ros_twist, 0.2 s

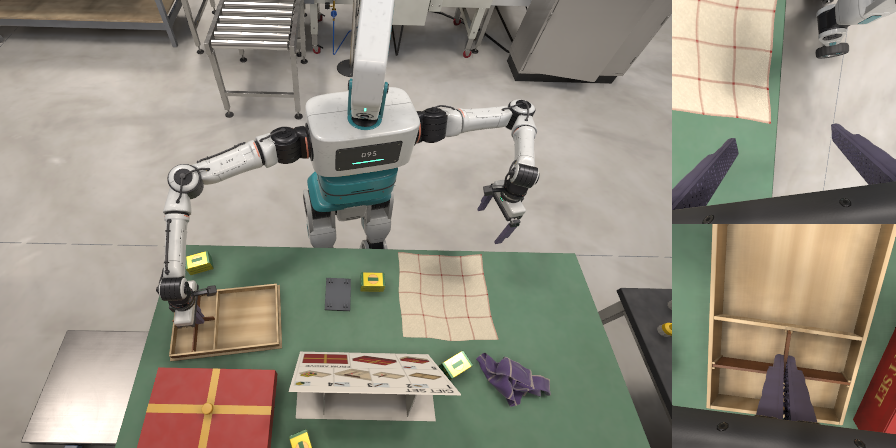R 418 -608 852, 0 -3 -100, 100 -9 0, 3. L 320 420 973, 0 0 -100, -100 0 0, 128. Base. Camera 860 -267 2017, -52 13 -84, 21 98 2

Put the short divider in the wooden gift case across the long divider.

right_twist: {linear: {x: -0.002, y: -0.007, z: -0.018}, angular: {x: 0.10, y: -0.02, z: 0.00}}
right_gripper: {position: 0.000}
left_twist: {linear: {x: 0.000, y: 0.000, z: 0.000}, angular: {x: 0.00, y: 0.00, z: 0.00}}
left_gripper: {position: 0.128}
cmd_vel: {linear: {x: 0.000, y: 0.000}, angular: {z: 0.00}}
